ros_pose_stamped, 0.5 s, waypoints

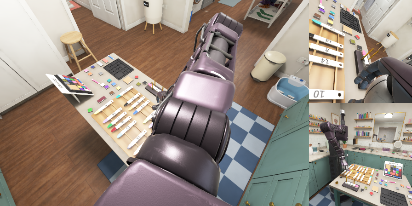R 233 -453 84, 5 1 -100, 65 -76 2, 27, tips 12 20 105, 20 59 106, 5 59 105, -8 34 55, -18 33 50. Base. Head -64 56. Camera 81 -67 706, 24 -50 -83, -90 -44 0
pose: {position: {x: 0.2329, y: -0.4526, z: 0.0836}, orientation: {x: 0.937, y: 0.347, z: 0.026, w: 0.003}}
gripper: {position: 0.0265}
thumb: {thumb_x: 0.0123, thumb_y: 0.0197, thumb_z: 0.1047}
index: {index_x: 0.0204, index_y: 0.0589, index_z: 0.1057}
middle: {middle_x: 0.0050, middle_y: 0.0588, middle_z: 0.1050}
ring: {ring_x: -0.0085, ring_y: 0.0340, ring_z: 0.0554}
little: {little_x: -0.0181, little_y: 0.0326, little_z: 0.0498}
base: {forward: 0.0000, left: 0.0000, turn_left: 0.000}
head: {pan: -1.121, tilt: 0.976}

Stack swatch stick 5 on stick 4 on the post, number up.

pose: {position: {x: 0.1851, y: -0.3807, z: 0.0248}, orientation: {x: 0.802, y: 0.596, z: 0.026, w: -0.004}}
gripper: {position: 0.0267}
thumb: {thumb_x: 0.0125, thumb_y: 0.0192, thumb_z: 0.1048}
index: {index_x: 0.0204, index_y: 0.0590, index_z: 0.1056}
middle: {middle_x: 0.0050, middle_y: 0.0589, middle_z: 0.1050}
ring: {ring_x: -0.0085, ring_y: 0.0340, ring_z: 0.0548}
little: {little_x: -0.0179, little_y: 0.0326, little_z: 0.0498}
base: {forward: 0.0000, left: 0.0002, turn_left: 0.000}
head: {pan: -1.119, tilt: 0.976}
